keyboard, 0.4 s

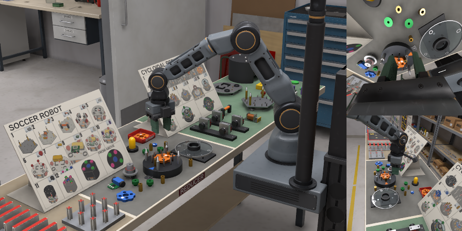R -57 771 1804, 1 100 0, 85 -1 53, 38. Base. Camera 899, -1 37 93, 100 2 0

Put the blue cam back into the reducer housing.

> a14 f12 w46 k1 q48 x13
